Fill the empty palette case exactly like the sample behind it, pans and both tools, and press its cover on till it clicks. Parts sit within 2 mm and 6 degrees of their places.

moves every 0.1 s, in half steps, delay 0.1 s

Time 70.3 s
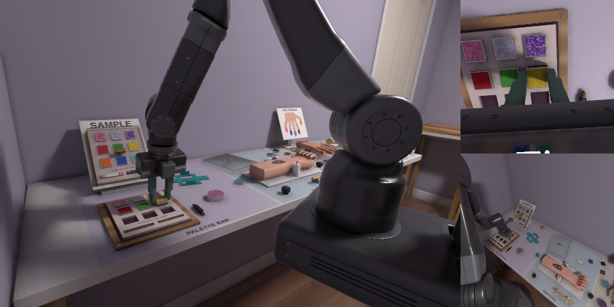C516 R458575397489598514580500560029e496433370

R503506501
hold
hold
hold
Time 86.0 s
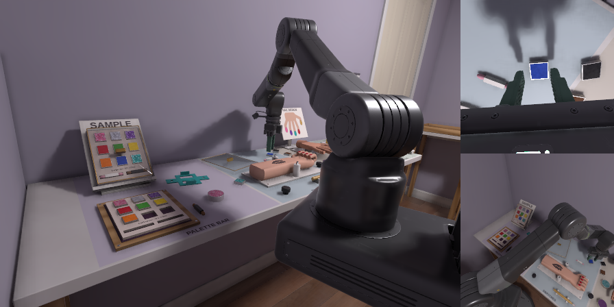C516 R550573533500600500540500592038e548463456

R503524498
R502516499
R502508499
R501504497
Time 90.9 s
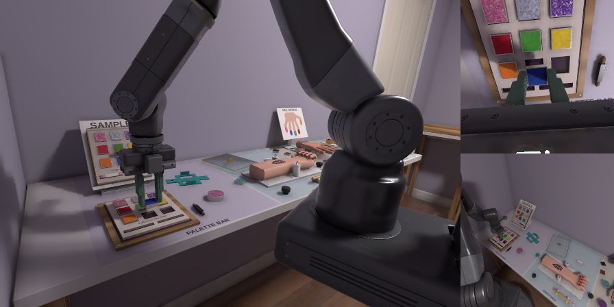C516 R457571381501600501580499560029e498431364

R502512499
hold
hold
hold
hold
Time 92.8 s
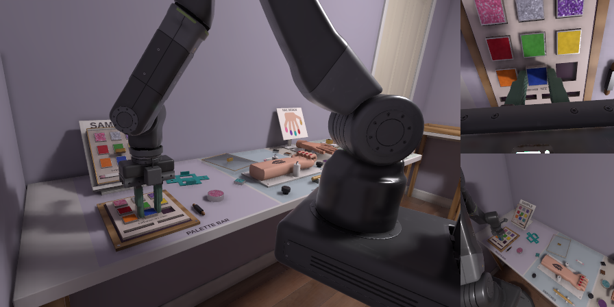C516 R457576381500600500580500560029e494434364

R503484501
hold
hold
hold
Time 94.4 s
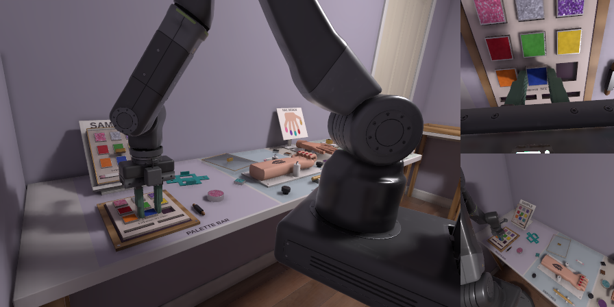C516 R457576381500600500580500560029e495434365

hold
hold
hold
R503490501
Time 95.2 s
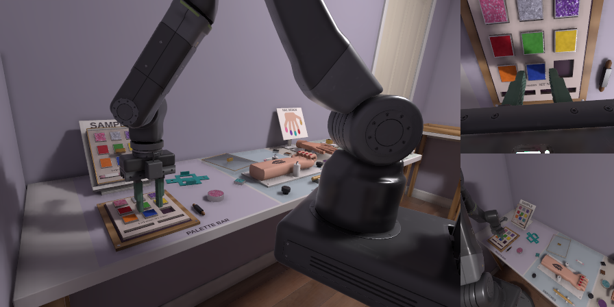C516 R459569383500600500578500562035e502428367

R565462571500482500500
R569476577502482499500
R571482581502482499500
R573488580500482500500
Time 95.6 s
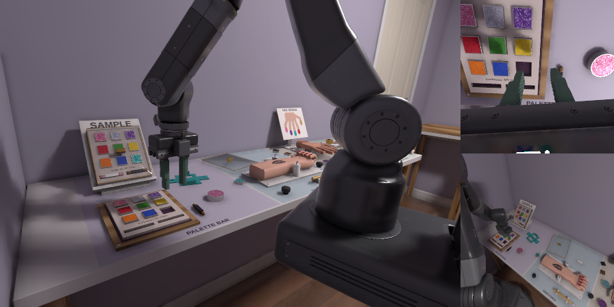C516 R472562399500600500569500572038e512422376

R573494580500482500500
R573498580502482499500
R574502582502482499500
R574506582502482499500
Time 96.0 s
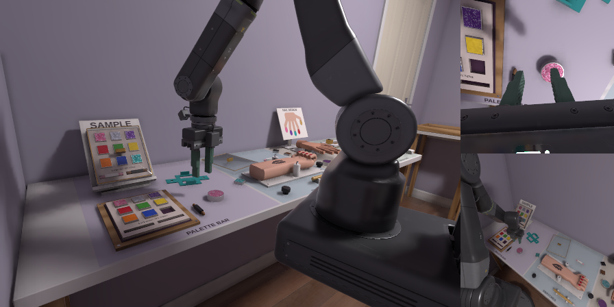C516 R488561417499600500559501581038e519421387

R573510580502482499500
R570516579502482499500
R566522577502484499500
R560528567502486499500
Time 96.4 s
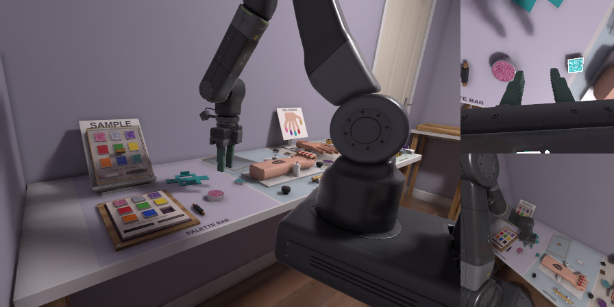C516 R503564434499600500547500588038e523423400

R548534551
R530534533500496500500
R515528517
R506518506
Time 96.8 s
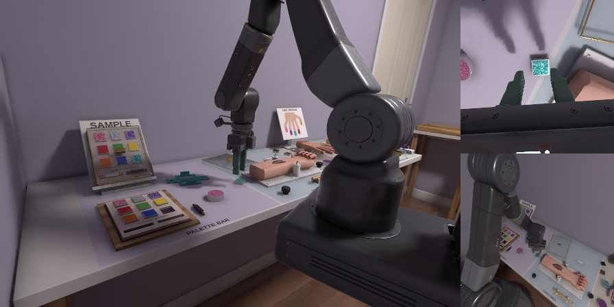C516 R512571444499600499542501591038e523428410

R502508499502500499500
hold
hold
hold
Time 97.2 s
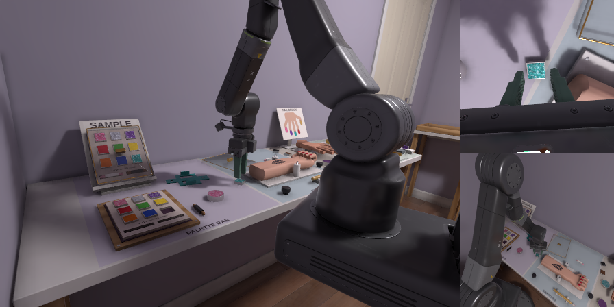C516 R512573445500600500542500591038e522428410

hold
hold
R498498497
hold
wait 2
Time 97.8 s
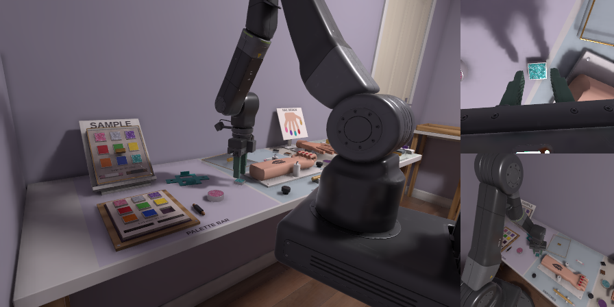C516 R512573444500600500542500591038e522428410

R503512498500502500500
R504522495500504500500
R502522496500504500500
R501516497
R502508499
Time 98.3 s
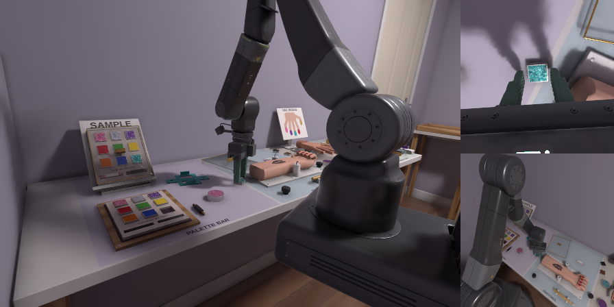C516 R512577444500600500544500590038e519431413

R502504499
hold
hold
R501498497500500500487
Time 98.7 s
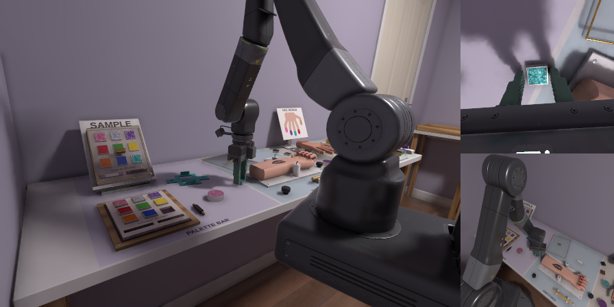C516 R512578444500600500544500590038e519432413

hold
hold
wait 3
R502496499500500500494
R501482497500502500500
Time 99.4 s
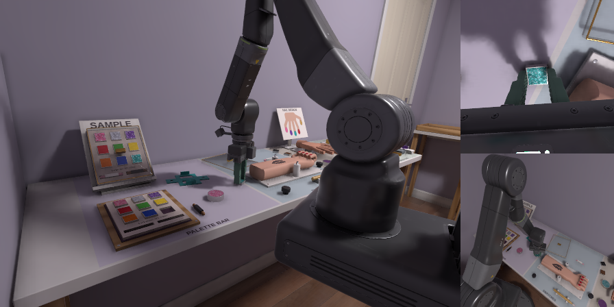C516 R512578444500600500544500590029e519432413

R496466493500504500500
R481448477501510502500
R463440455500514500500
R447448434500518500500
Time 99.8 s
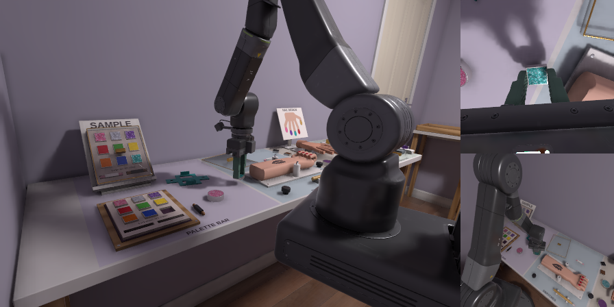C516 R509569441500600500549500587029e522425403

R437462421500520500500
R433476417500520500500
R431486415498518501500
R430492414498518501500
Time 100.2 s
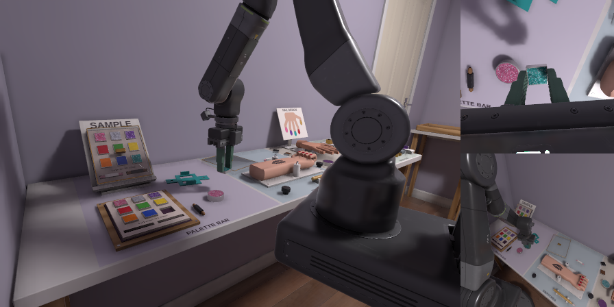C516 R495562424500600501561499579029e520421388

R429498415498520501500
R429504415498520501500
R431510415498520501500
R433518417498520501500
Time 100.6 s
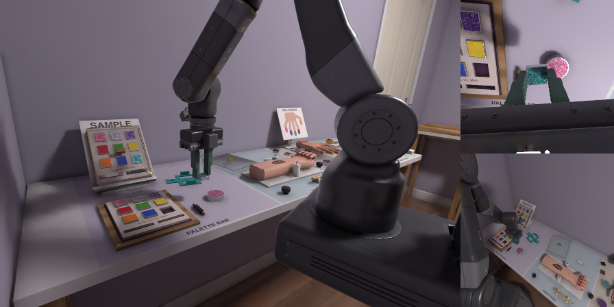C516 R480562405500600500572499569029e513422377

R436524422498518501500
R447530436498512501500
R462536453501508502500
R479532473
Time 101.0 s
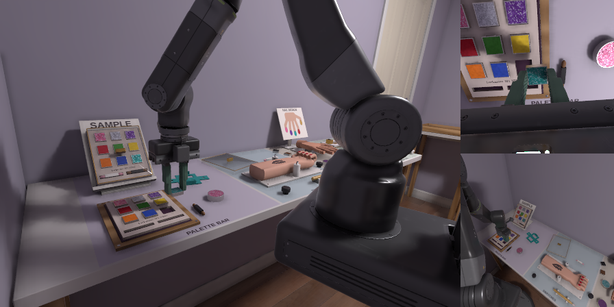C516 R468567390500600500579500561029e503427369

R491524489
R500512500498500501500
R503504501
hold
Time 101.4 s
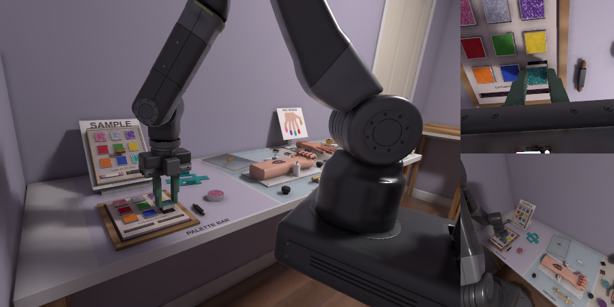C516 R465572387500600500580500560029e500430368

hold
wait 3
R504498502
hold
hold
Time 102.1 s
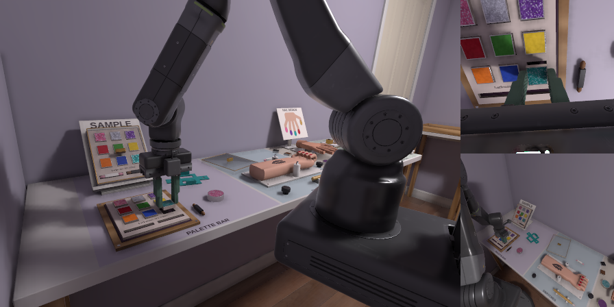C516 R466572388500600500580500560029e500429369

hold
R501506502
R501514502
R501514502
R503510501
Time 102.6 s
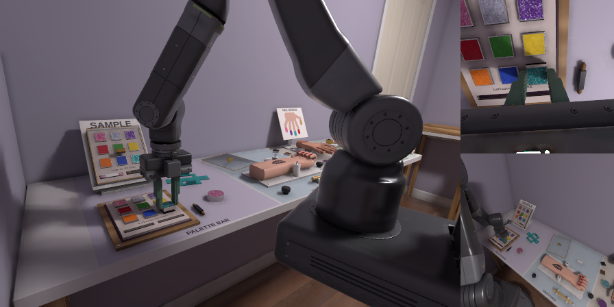C516 R466574388500600500580500560029e498431369

R503508501
R503508501
R501504502
hold
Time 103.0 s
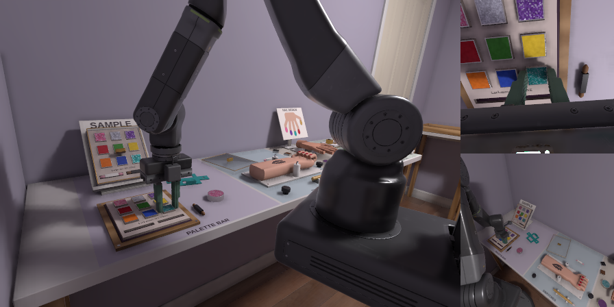C516 R466576388500600500580500560029e497432369

hold
R503498501
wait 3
R503498501500500500510
R503498501500500500505
hold
hold
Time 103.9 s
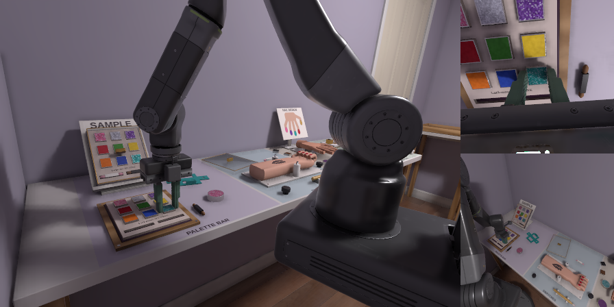C516 R466576388500600500580500560037e497432369

R503494501
R501480502500496500500
R509462511500490500486
R522444531500482500500
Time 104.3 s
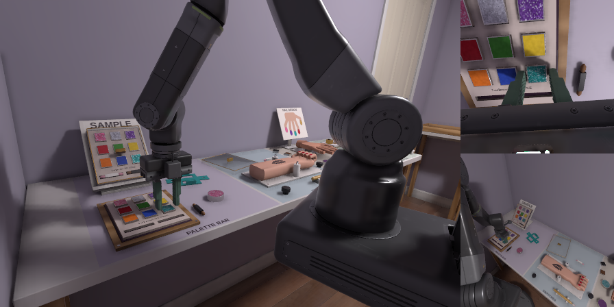C516 R466571389500600500578500563020e501429369

R538438554500474500500
R550446573500470500500
R556458583500468500500
R558468586500466500500
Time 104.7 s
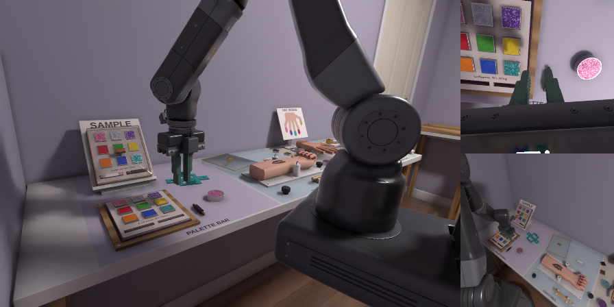C516 R476560404500600500563500578020e514421377

R559476588502466499500
R560480590502468499500
R560482590502468499500
R561486592502468499500
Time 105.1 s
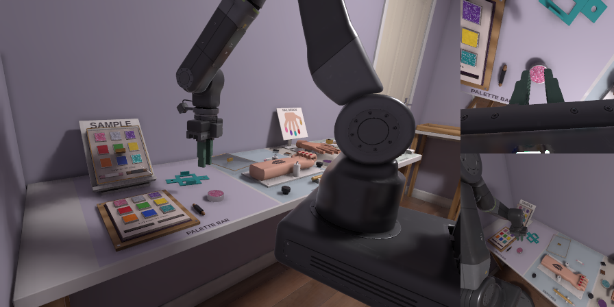C516 R488555423500600500542500591020e523419387

R561490592502466499500
R561492592500466500500
R561492592500468500500
R561494592502468499500
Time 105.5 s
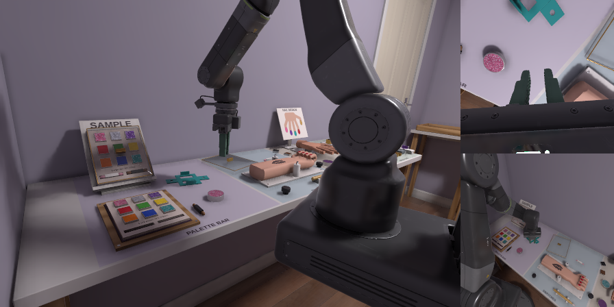C516 R501553443500600499518501598020e529419397

R558496591503466501500
R560498590502466499500
R561500592502468499500
R561502592502468499500
